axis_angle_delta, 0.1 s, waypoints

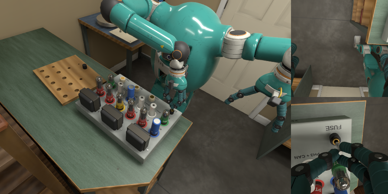R 345 155 118, 10 22 -97, 0 98 22, 0, tips 0 -8 145, 12 8 147, -12 3 146. L 342 401 273, 0 0 -100, 0 -100 0, 126, tips 0 75 145, 12 -74 147, -12 -74 147. Base. Camera 824 298 650, -59 -35 -73, -61 79 11

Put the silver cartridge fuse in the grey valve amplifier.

right position: -0.1 0.1 -0.2; rotation: 0.76 0.65 0.03 0.5; gripper: 0.1; thumb: 0.0 0.4 -0.1; index: 0.0 -0.5 -0.2; middle: 0.0 -0.1 0.0
left position: 0.0 0.0 0.0
base: 0.0 0.0 0.0
